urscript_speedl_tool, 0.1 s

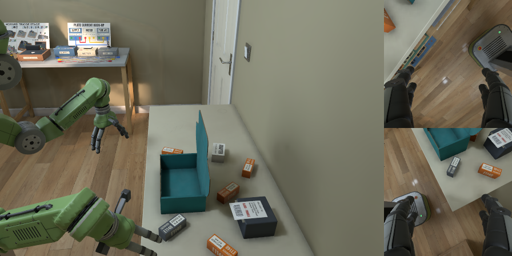R -149 614 482, 17 86 47, 94 0 -33, 126, tips 18 -74 147, 18 74 147, -18 74 147, -18 -74 147. L -346 685 1041, 7 100 0, -68 5 -73, 126, tips 18 74 147, 18 -74 147, -18 -74 147, -18 74 147. Base. Camera 1604, 1 50 86, 100 -2 0

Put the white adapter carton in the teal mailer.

speedl(in_tool([0.000, 0.000, 0.000, 0.00, 0.00, 0.00]), a=5) # right
rq_move(0) # right
set_thumb([0.000, 0.000, 0.000]) # right
set_index([0.000, 0.000, 0.000]) # right
set_middle([0.000, 0.000, 0.000]) # right
set_ring([0.000, 0.000, 0.000]) # right
speedl(in_tool([0.000, 0.000, 0.000, 0.00, 0.00, 0.00]), a=5) # left
rq_move(0) # left
set_thumb([0.000, 0.000, 0.000]) # left
set_index([0.000, 0.000, 0.000]) # left
set_middle([0.000, 0.000, 0.000]) # left
set_ring([0.000, 0.000, 0.000]) # left
set_base([-0.020, 0.179, -0.21])
